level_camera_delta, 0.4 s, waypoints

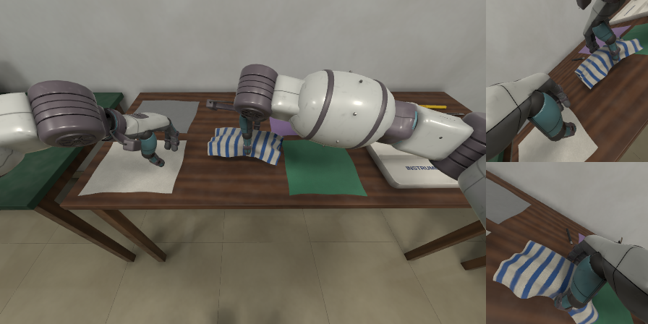R 24 414 471, -1 100 0, 17 0 99, 80, tips 21 5 153, 30 107 154, 6 106 154. L -224 389 377, 0 100 9, -31 8 -95, 40, tips 21 -28 153, 30 -88 155, 6 -88 155. Base. Head 0 49. Camera 1322, 0 75 66, 100 0 0

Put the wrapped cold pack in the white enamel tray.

R500499500500500500485t501520500i500488499m500492499 L500500500t500499500i500500500m499500500 B502484500 E500500
